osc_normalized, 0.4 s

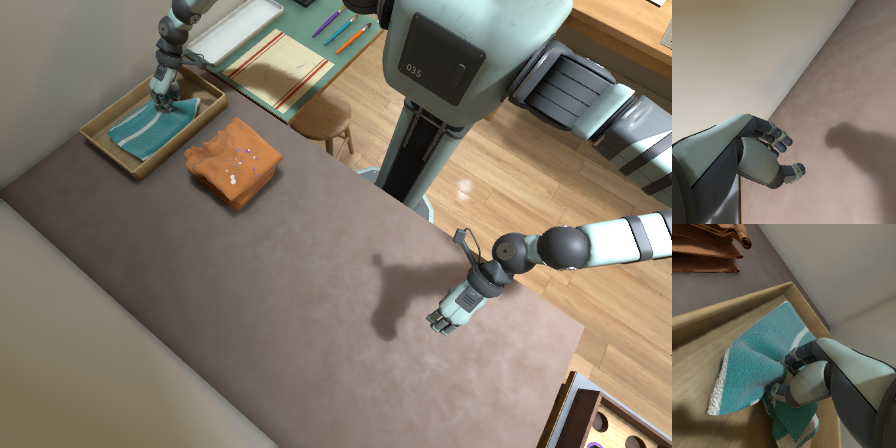R 386 -623 809, 3 1 -100, 100 4 3, 14, tips 10 27 104, 18 54 106, 3 54 106, -11 54 102. L 425 294 934, 9 0 -100, -100 3 -9, 27, tips 13 -20 104, 18 -59 105, 4 -60 105, -11 -60 103. Base. Camera 651 145 1616, -32 -18 -93, -63 78 7

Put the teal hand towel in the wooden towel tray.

[-0.023, -0.003, 0.002, 0.000, 0.000, 0.000, 0.32, 0.016, -0.043, -0.005, 0.001, 0.029, -0.007, 0.000, 0.028, -0.004, 0.000, 0.018, -0.001, 0.001, -0.002, 0.000, 0.000, 0.000, 0.000, 0.31, 0.000, 0.000, 0.000, 0.000, 0.000, 0.000, 0.000, 0.000, 0.000, 0.000, 0.000, 0.000, 0.000, 0.000, 0.000]
